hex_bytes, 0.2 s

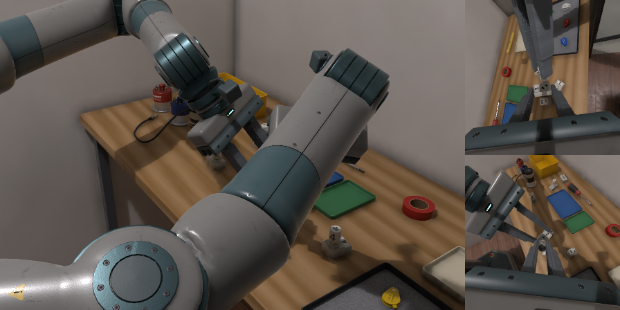R 91 414 675, -17 80 57, 98 19 2, 19. L 74 455 722, 58 81 -6, -60 38 -70, 44. Camera 1392, 0 49 87, 100 -1 0

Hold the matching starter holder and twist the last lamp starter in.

80A80E837800800800FF0800800800800800800BBE
